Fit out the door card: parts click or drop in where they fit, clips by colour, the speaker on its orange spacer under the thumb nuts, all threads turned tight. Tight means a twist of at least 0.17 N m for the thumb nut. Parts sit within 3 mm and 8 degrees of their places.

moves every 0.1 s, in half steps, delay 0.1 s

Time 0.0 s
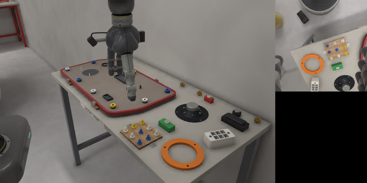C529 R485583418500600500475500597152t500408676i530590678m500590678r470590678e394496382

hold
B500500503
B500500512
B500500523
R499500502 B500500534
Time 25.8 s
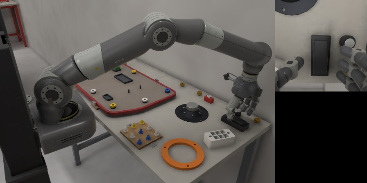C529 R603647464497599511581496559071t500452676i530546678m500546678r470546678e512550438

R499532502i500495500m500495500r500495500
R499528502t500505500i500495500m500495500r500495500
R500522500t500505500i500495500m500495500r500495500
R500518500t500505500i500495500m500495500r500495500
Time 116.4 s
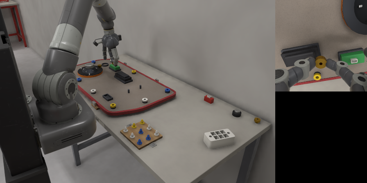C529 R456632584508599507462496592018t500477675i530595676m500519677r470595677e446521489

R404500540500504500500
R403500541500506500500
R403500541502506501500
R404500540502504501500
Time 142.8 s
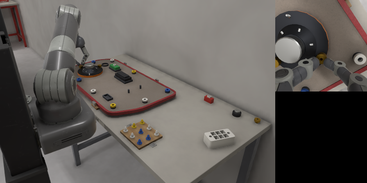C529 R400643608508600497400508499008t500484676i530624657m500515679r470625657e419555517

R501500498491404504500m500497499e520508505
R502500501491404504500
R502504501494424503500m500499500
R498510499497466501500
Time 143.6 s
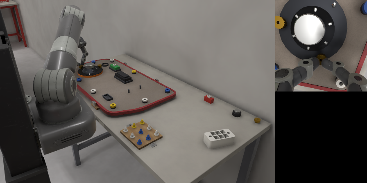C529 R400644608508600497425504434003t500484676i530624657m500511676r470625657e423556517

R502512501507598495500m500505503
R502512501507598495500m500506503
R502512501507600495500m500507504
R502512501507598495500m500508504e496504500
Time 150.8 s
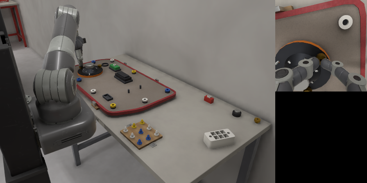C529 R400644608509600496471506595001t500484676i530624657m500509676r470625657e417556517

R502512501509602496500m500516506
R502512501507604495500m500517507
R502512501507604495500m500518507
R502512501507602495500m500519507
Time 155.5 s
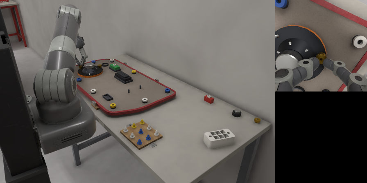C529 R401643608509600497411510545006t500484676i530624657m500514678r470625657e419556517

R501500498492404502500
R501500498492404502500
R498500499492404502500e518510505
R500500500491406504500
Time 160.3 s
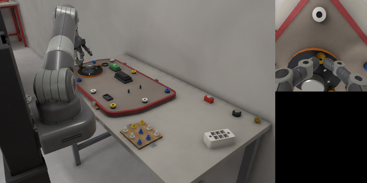C529 R400644608509599496510503599007t500484676i530624657m500514679r470625657e416556517

R503500499496456502500
R500498500
R500500500500500500500
hold
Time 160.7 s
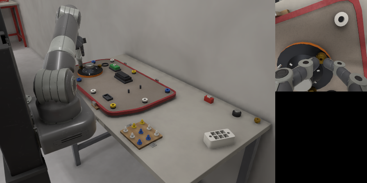C529 R400644608509600496472506596007t500484676i530624657m500514679r470625657e419556517

hold
R501498498t500494500m500505500
Rt500488500m500511500
hold
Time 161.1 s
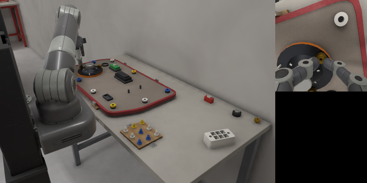C529 R401643608509600496472506596008t500484676i530624657m500515678r470625657e419556517

R501502498
R501510498
R500518500
R498520499
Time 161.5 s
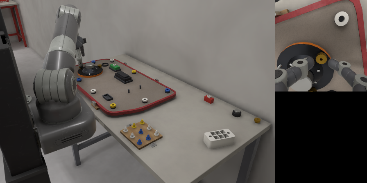C529 R401644608509600496473506596029t500473676i530624657m500525679r470625657e419556517

R498516499
hold
R501502498
hold
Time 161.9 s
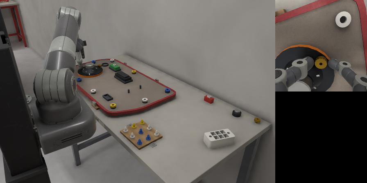C529 R400648608509600496473506596029t500472676i530624657m500525679r470625657e419557517

hold
Rt500504500m500495499
Rt500505500m500494499
Rt500505500m500494500
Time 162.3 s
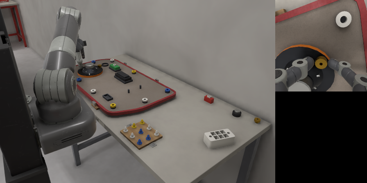C529 R401648608509600496473506596026t500474676i530624657m500523678r470625657e419557517

R500498500t500505500m500495500
Rt500504499m500494498r500499501
Rt500513495i500495504m500480491r500494505
Rt500522490i500493506m500467483r500493506
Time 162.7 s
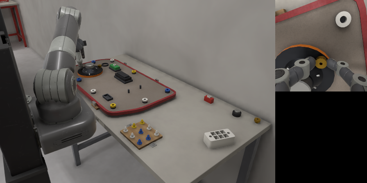C529 R401648608509600496473506596020t500477676i530624657m500520678r470624657e419557517

Rt500525489i500492506m500464481r500492506
Rt500525489i500492506m500464481r500492506
Ri500492506r500492506
R500498500500506500500i500492505r500492505
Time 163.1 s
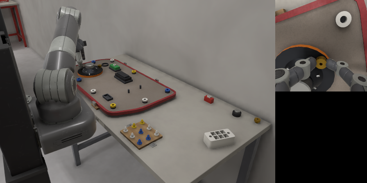C529 R401648608509600496473506596017t500479675i530615665m500519677r470615665e419557517

R500498500504538498500i500492505r500492505
R500498500506570497500i500492505r500492505
R500498500506584497500i500492505r500492505
R500498500506588497500i500492505r500492505
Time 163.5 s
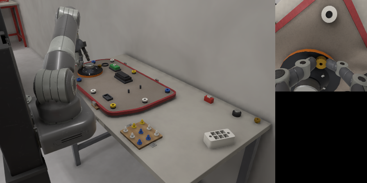C529 R401648608509600496509503600017t500479675i530605671m500519677r470605671e418557517

R500498500506588497500i500492504r500492504
R500498500508588498500
R500498500509588496500
R501496498507580495500i500497501r500497501
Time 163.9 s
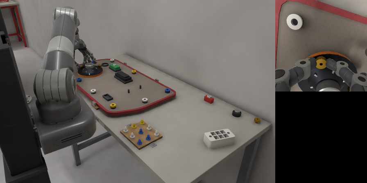C529 R401648608508600495571497571016t500479675i530597675m500519677r470597675e415557517

R500498500504548498500
R500498500503516499500
hold
R501498498500502500500
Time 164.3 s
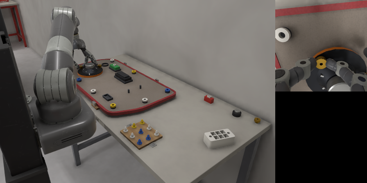C529 R401648608509600496588494547016t500479675i530594676m500519677r470594676e414556517

hold
hold
Rt500518492m500472487
R500498500500498500500t500506498m500490497
R500498500496462502500t500499500m500501500
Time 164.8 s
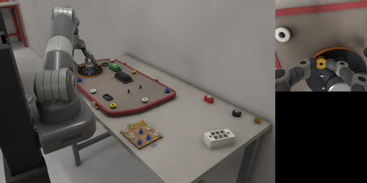C529 R401648608509600496588494547016t500479675i530594676m500519677r470594676e414556517

R500498500494422503500t500498500m500502500
R503498499492406502500t500497500m500502500
R503498499492406502500t500497500m500502500
R501500498494436503500m500502499
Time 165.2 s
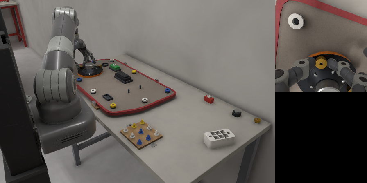C529 R401648608509599496555499584023t500476676i530594676m500522678r470594676e415557517

R500500500497476501500
Rt500499500i500511494m500502500r500511494
Rt500499500i500520489r500520489
R501500498t500502500i500529481m500499501r500529481
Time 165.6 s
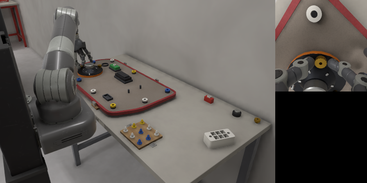C529 R401648608509599496528501596026t500474676i530596675m500524677r470596675e416557517

Rt500504500m500496500
hold
R499500497t500504500m500495500
Rt500499500m500496500
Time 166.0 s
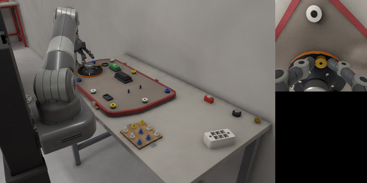C529 R401648608509599496529501596022t500476676i530623658m500522678r470623658e416557517

Rt500502499i500500501m500496499
Rt500512495i500495504m500481492r500496504
Rt500522491i500493506m500469484r500493506
Rt500524489i500490508m500464481r500493506
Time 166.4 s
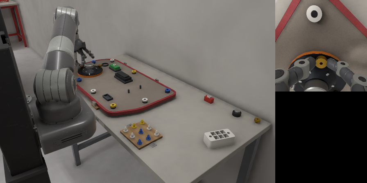C529 R401648608509599496529501596019t500478675i530624657m500520678r470624657e416557517

Ri500493505r500492506
R500498500500502500500t500523490i500496503r500492506
R500498500503526499500i500499501r500492506
R500498500505558499500i500501500r500492505
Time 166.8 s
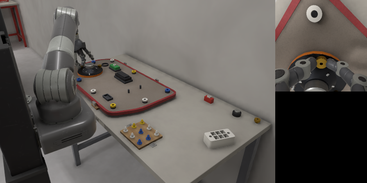C529 R401648608509599496529501596017t500479675i530608670m500519677r470615665e416557517

R500498500505574499500m500464482r500492505e500502500
R500498500506576497500r500492505
R500498500505550499500r500492505
R500498500503520499500r500493504
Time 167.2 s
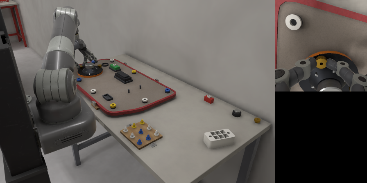C529 R401648608509600495572497569017t500479675i530608670m500519677r470605671e415557517

hold
hold
R500498500501524498500
R500498500504542498500i500500499r500498501
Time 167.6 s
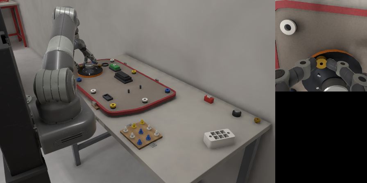C529 R401648608509600496577496563017t500479675i530608671m500520677r470599675e415556517

R500498500503530499500
hold
R502498501500504500500
hold
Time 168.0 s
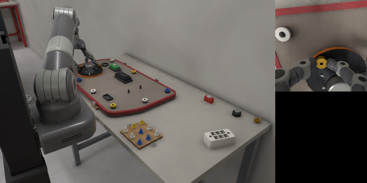C529 R401648608508600495588495547017t500479675i530603674m500520677r470598676e414556517

Rt500517493i500505497m500471487
Rt500506498i500502499m500490497
R500498500500498500500t500499500i500501500m500501500r500501500
R501498498497462501500t500498500m500502500r500501500
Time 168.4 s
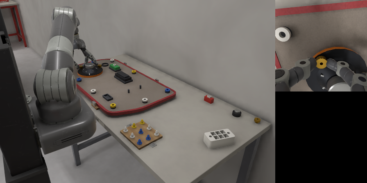C529 R401648608508600495588495548019t500479675i530603673m500521678r470597676e414556517

R501498498494422503500t500497500m500503500r500500499
R500500500491406504500i500499501r500499500
R500502500492406502500t500497500i500503498m500502500r500504497
R501500498495438501500
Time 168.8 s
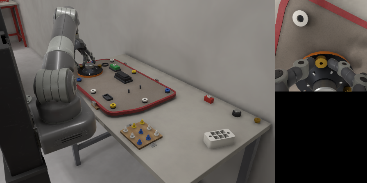C529 R401648608509600496547500588025t500475675i530603674m500524678r470597675e416557517

R501498498499478502500i500504498
R501500498500496500500i500511493m500501500r500512493
R500500500t500499501i500513490r500517489
Ri500510492m500501500r500518488
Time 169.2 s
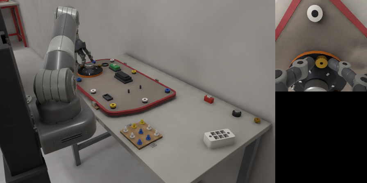C529 R401648608509599496528501596027t500474675i530610669m500525678r470607670e417556517

Rt500501501i500513490m500497500r500514489
Rt500505500m500495500
Rm500495500r500504496
Rt500505500m500495500
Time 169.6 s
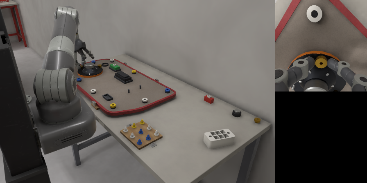C529 R401648608509599496529501596023t500476676i530623658m500522678r470623658e417556517

Rt500502499m500496498
Rt500511496i500496504m500481493r500496503
R500500500t500520491i500493506m500468485r500494505
Rt500525489m500463481r500492506
Ri500492506r500492506
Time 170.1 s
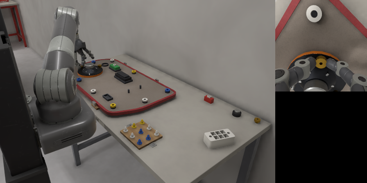C529 R401648608509599496529501596018t500478675i530620661m500519678r470620660e417557517

Rt500525489i500492506m500463481r500492506
R498498499500504500500i500492506r500492505
R500498500503528499500i500492505r500492505
R500498500505558499500i500492505r500492505
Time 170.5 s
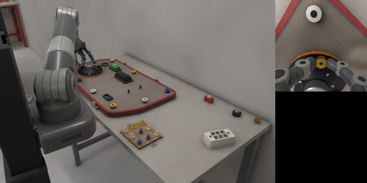C529 R401648608509599496532501595018t500478675i530611668m500519678r470610667e417557517

R498498499505574499500i500492505r500494504
R497498501505576499500i500492505m500464481r500494504
R494498503505550499500i500494503r500493504
R494500503503520499500i500497501r500493504
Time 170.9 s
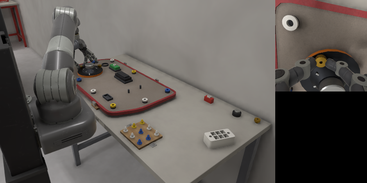C529 R401648608509600495575497566016t500479675i530601674m500518677r470603672e415556517

Ri500498501r500493504
Ri500497501
hold
R497498501503518499500
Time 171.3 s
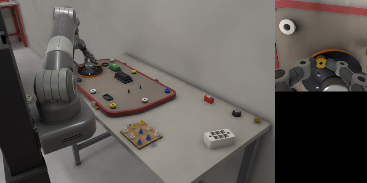C529 R401648608509600496578496563016t500479675i530597675m500518677r470595676e415556517

R497498501503538499500i500498501
R497498501503532499500
hold
hold
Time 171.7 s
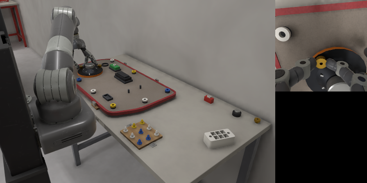C529 R401648608509600496588494548017t500479675i530595676m500519678r470594677e414556516

R500498500500506500500t500521491m500468485
R500498500500500500500t500509497m500486495
R500498500496462502500t500499500m500501500
R500498500494424503500t500498500m500502500
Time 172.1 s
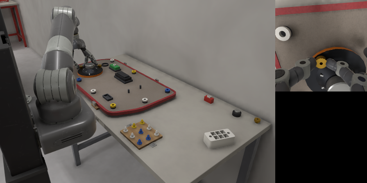C529 R401648608509600496585495553018t500478675i530595677m500520678r470594677e414556516

R500500500492408502500t500497500m500502500
R501500498492406502500t500496500m500503500
R501500498494438503500
R503500499497478501500m500502499
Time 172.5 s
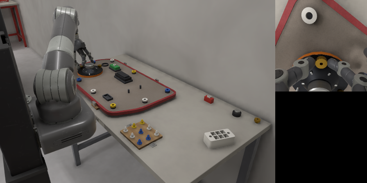C529 R401648608509600496533501594025t500475676i530595677m500523678r470594677e416556517

R500500500500496500500i500511494r500511494
Rt500499500i500517491m500501500r500517491
Rt500502500i500528481m500499500r500529481
Rt500504500m500496500
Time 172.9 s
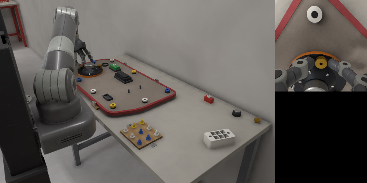C529 R401648608509600496528501596028t500473676i530607670m500525678r470607670e416556517

Rm500496500
Rt500504500m500496500
Rt500499500m500496500
Rt500507498i500499502m500490497r500499501
Rt500516494i500496504m500476490r500496504
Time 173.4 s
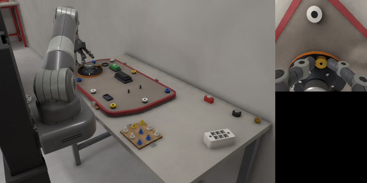C529 R401648608509600496529501596022t500476676i530624657m500521678r470625657e416556517

Rt500525489i500493506m500465482r500492507
Rt500524489i500492506m500465482r500491507
Rt500525489i500492506m500464482r500492506
R501498498500504500500i500492506r500492506
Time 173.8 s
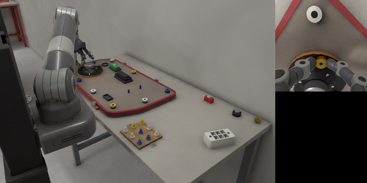C529 R401648608509600496528501596018t500478675i530618662m500519677r470618663e416556517

R501498498503528499500i500492505r500492505
R501498498505558499500i500492505r500492505e499500502
R501498498506574497500i500492505r500493504
R500498500506576497500i500492505m500463481r500493504
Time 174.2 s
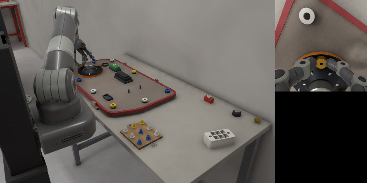C529 R401648608509600496549499587018t500479675i530608669m500520677r470607670e416556517

R496498502504552498500i500492505r500493504
Ri500492504m500465482r500494503
R497498501
Rr500497501
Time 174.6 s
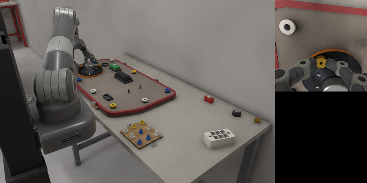C529 R401648608509599495578496563016t500479675i530599675m500519677r470600674e415557517

R497500501502502501500i500497501r500497501
R497498501502518501500
R497498501503536499500r500498501
R497500501503532499500
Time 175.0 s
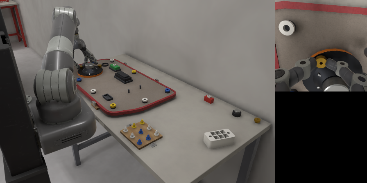C529 R401648608509600496581496558016t500479675i530595676m500519677r470596676e415556517

R501498498
hold
hold
Rt500520492m500469485
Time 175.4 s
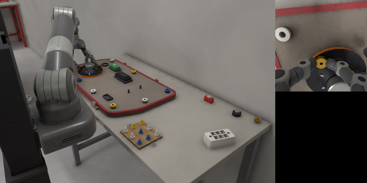C529 R401648608509600496588494548017t500479675i530594676m500519678r470595676e414556516

Rt500509497m500486495
R501496498t500499500m500500501
Rt500498500m500502500
R500490500t500497500m500502500
R500480500t500497500m500503499
R500468500t500493500i500513494m500506500r500512493
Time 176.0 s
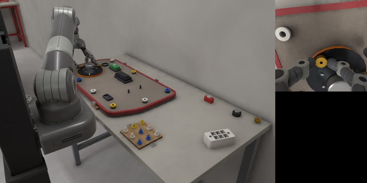C529 R401647608508600496588495547023t500476676i530594676m500522678r470595676e414556516

R501462498t500494500i500520489m500506500r500517491
R500464500i500520488r500517490
R500474500i500515490r500516489
R500488500i500512491r500514490
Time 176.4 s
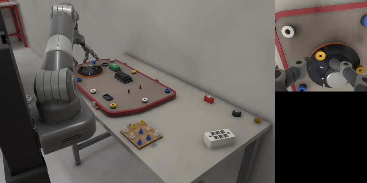C529 R401639608508600496589495546034t500470676i530611667m500528678r470610669e414553515

Ri500508493r500511492
Ri500505496r500506495
Ri500503497r500502498
R501498498t500495500i500505496m500504500r500501499
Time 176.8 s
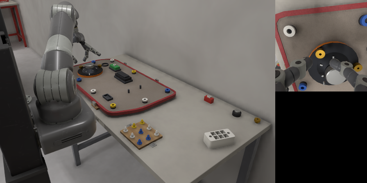C529 R401638608508600496589495546035t500470676i530621660m500528678r470624658e414553515

R508488493500498500500t500487500m500513500r500504496
R520480489500494500500t500483500i500503497m500517500
R542478478500490500500m500513500
R562482468500484500500
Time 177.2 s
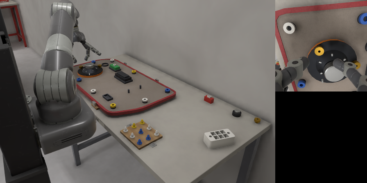C529 R403636607509600496587494548055t500460676i530625657m500539678r470622659e415550514

R579486462500480500500r500503497
R590490455500476500500
R595494450498476499500r500503497e561444461
R595498450498476499500e558452462
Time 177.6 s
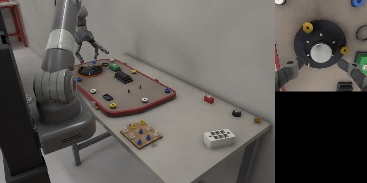C529 R419633599509600498579494561069t500453676i530625656m500545678r470621660e425536506

R596500453498474499500
R596498453497476501500
R597498451499476502500r500503497
R597500451500476500500
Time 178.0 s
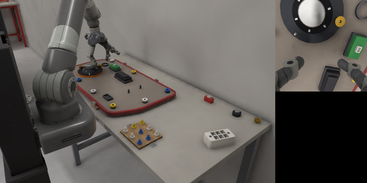C529 R441632588510600499565495575069t500452676i530625656m500545678r470621660e437526497

R595500450498476499500
R594498452498476499500r500503497
R596498453498476499500
R597500451498476499500r500503497
